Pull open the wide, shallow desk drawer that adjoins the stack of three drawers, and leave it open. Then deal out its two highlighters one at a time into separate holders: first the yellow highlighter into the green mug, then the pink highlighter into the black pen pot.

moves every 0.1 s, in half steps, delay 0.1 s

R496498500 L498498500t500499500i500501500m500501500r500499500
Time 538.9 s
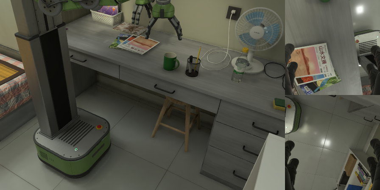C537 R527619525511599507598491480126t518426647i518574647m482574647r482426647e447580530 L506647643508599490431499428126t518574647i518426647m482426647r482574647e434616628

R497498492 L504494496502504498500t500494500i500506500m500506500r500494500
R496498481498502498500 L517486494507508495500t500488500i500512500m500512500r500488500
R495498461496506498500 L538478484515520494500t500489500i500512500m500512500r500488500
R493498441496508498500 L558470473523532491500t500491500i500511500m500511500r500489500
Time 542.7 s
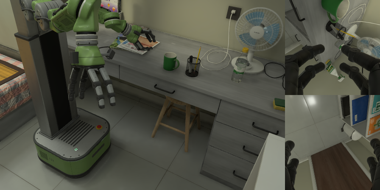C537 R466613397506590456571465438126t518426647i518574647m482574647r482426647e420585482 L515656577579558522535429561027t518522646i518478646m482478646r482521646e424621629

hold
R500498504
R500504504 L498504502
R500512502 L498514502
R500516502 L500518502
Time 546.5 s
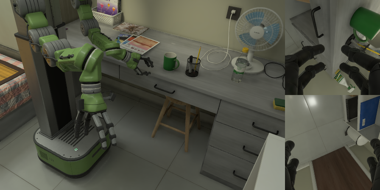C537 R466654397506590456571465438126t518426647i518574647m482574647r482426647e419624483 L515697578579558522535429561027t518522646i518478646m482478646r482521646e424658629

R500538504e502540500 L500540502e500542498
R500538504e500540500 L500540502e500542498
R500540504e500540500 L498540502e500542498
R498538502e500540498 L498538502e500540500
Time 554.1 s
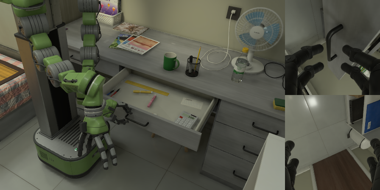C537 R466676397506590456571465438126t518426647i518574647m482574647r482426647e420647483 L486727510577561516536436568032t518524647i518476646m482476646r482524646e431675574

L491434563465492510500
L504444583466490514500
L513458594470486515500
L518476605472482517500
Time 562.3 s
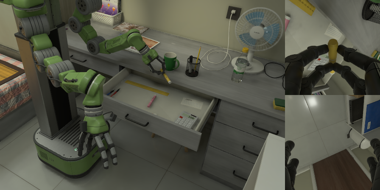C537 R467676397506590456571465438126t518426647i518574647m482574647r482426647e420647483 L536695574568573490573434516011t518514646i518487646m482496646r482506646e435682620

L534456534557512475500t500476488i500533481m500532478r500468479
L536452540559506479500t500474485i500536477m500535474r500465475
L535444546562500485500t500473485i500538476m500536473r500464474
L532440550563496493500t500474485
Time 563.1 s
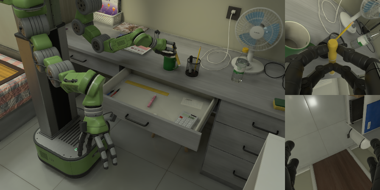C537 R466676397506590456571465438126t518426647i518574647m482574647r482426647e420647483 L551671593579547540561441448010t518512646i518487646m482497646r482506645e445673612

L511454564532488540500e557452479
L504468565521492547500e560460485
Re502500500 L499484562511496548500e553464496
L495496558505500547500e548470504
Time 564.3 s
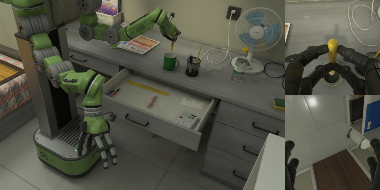C537 R466676397506590456571465438126t518426647i518574647m482574647r482426647e420648483 L551662617542569558581499442011t518514646i518487646m482496646r482507646e464657609

L504524502
L502542502
L498556500
L495564495
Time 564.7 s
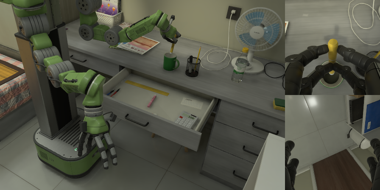C537 R466676397506590456571465438126t518426647i518574647m482574647r482426647e420648483 L552667617543569558581499442011t518514646i518487646m482496646r482507646e463660609

L493564493
L493558495
L495550495t500491496i500514494m500514493r500486493
L496536498t500497499i500505498m500505498r500495498
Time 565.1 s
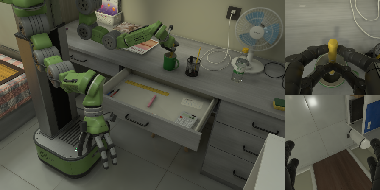C537 R466676397506590456571465438126t518426647i518574647m482574647r482426647e420648483 L551681616543569558581499442011t518514646i518487646m482496646r482507646e460667610

L496520500t500501500i500499500m500499500r500501500
L498510500t500501500i500499500m500499500r500501500
Lt500502500i500498500m500498500r500502500
Lt500502500i500498500m500498500r500502500
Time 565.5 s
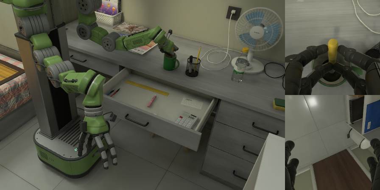C537 R466676397506590456571465438126t518426647i518574647m482574647r482426647e420648483 L551686615543569558581499442014t518515647i518485646m482495647r482508646e459670610

Lt500505500i500495500m500493500r500507500
L498500502t500505500i500495500m500487500r500510500
Lt500502500i500497500m500488500
hold
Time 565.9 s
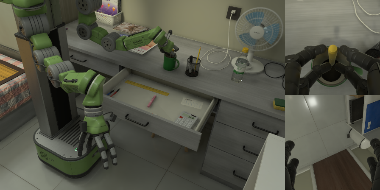C537 R466676397506590456571465438126t518426647i518574647m482574647r482426647e420648483 L551686615543569558581499442023t518520647i518481647m482489646r482514646e459670610

hold
hold
Lm500499500
hold
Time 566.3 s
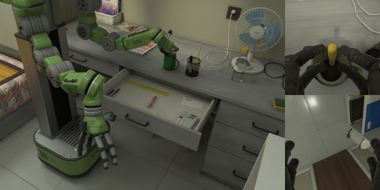C537 R466676397506590456571465438126t518426647i518574647m482574647r482426647e420648483 L551687615543569558581499442024t518520647i518480647m482481646r482519646e459670610

hold
hold
hold
hold
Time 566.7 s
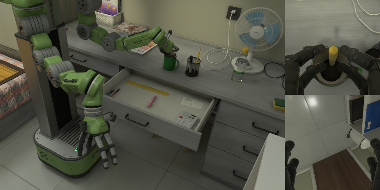C537 R466676397506590456571465438126t518426647i518574647m482574647r482426647e420648483 L551687615543569558581499442024t518520647i518480647m482480647r482519646e459670610

hold
hold
hold
hold
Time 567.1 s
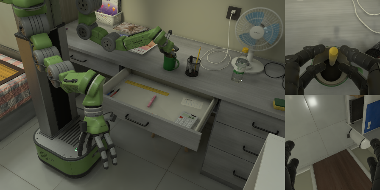C537 R466676397506590456571465438126t518426647i518574647m482574647r482426647e420648483 L551687615543569558581499442024t518520647i518480647m482480647r482519646e459670610

hold
hold
hold
hold
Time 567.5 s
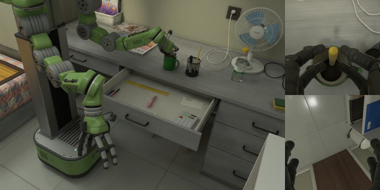C537 R466676397506590456571465438126t518426647i518574647m482574647r482426647e420648483 L551687615543569558581499442024t518520647i518480647m482480647r482519646e459670610

hold
hold
hold
hold
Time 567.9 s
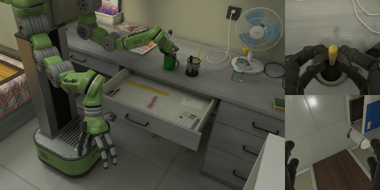C537 R466676397506590456571465438126t518426647i518574647m482574647r482426647e420648483 L551687615543569558581499442024t518520647i518480647m482480647r482519646e459670610

hold
hold
hold
hold
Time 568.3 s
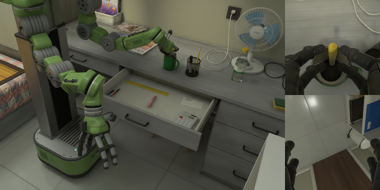C537 R466676397506590456571465438126t518426647i518574647m482574647r482426647e420648483 L551687615543569558581499442024t518520647i518480647m482480647r482519646e459670610

hold
hold
hold
hold
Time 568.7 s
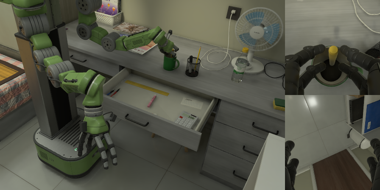C537 R466676397506590456571465438126t518426647i518574647m482574647r482426647e420648483 L551687615543569558581499442024t518520647i518480647m482480647r482519646e459670610

L498490500
L496478498
L493466493498498498500
L489456489496494496500t501503500i500497500m500497500r500503500
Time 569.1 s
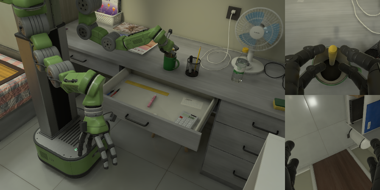C537 R466676397506590456571465438126t518426647i518574647m482574647r482426647e420648483 L550684615543569558581499442024t518520647i518480647m482480647r482519646e459669610

L486460478488486486500t501504500i500496500m500496500r500504500
L483470470479476477500r500504500
L480488461471464468500t500502500
L479502455466456462500
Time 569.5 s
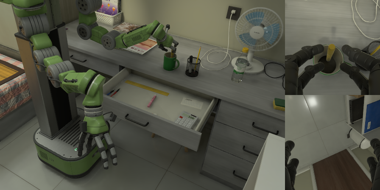C537 R466676397506590456571465438126t518426647i518574647m482574647r482426647e420648483 L548677610544570557586486451030t519523647i518477647m482477647r482523646e459666608

L480516451464456462500
L480524449464456464500
L479528453466454466500
L479532455466454466500
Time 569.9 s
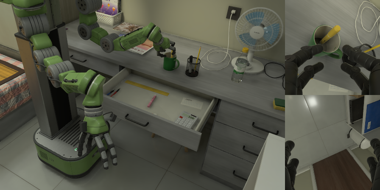C537 R466676397506590456571465438126t518426647i518574647m482574647r482426647e420648483 L544679599546571553587453488032t519524647i518476647m482476647r482524647e458670604

L481536455468456466500
L481538457468456468500
L481540459467456470500
L480540461467456472500
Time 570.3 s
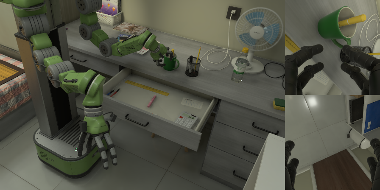C537 R466676397506590456571465438126t518426647i518574647m482574647r482426647e420648483 L539687588547572551570435529032t519524647i518476647m482476647r482524647e457675601

L480542461467456472500
L480542461469454472500
L478544461469454474500
L478542461469454476500
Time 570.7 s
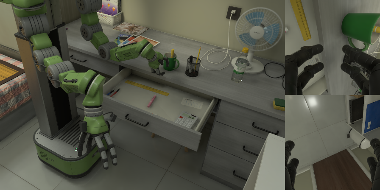C537 R466676397506590456571465438126t518426647i518574647m482574647r482426647e420648483 L535696580545574549539434564032t519524647i518476647m482476647r482524647e455680598

L480542463469454476500
L478542465469452476500
L478540465468452478500
L478540465470450480500
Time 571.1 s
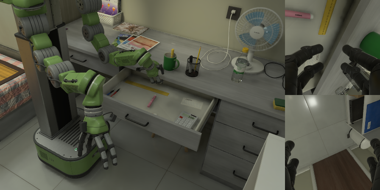C537 R466676397506590456571465438126t518426647i518574647m482574647r482426647e420648483 L531705572543577548506445583032t519524647i518476647m482476647r482524647e455684595

L476540465470450480500
L476540467472448481500
L475538469472446483500
L475536469472446485500
